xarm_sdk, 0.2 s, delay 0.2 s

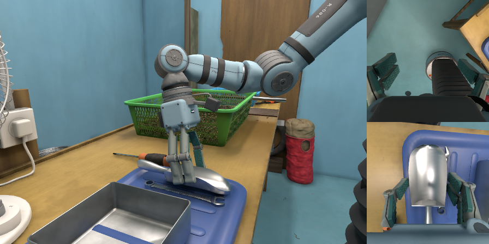R 396 -322 55, -10 29 -95, 70 70 14, 82. L 552 212 200, 0 0 -100, 0 -100 0, 120. Camera 571 84 269, -34 -91 -24, -93 36 -1
right.set_servo_cartesian([396.4, -321.8, 55.1, 171.8, -15.8, 137.2])
right.set_gripper_position(580)
left.set_servo_cartesian([552.1, 211.9, 199.6, -180.0, 0.0, 0.0])
left.set_gripper_position(850)

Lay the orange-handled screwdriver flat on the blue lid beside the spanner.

right.set_servo_cartesian([395.8, -325.4, 67.4, 170.3, -15.1, 137.5])
right.set_gripper_position(576)
left.set_servo_cartesian([552.1, 211.7, 199.6, -180.0, 0.0, 0.0])
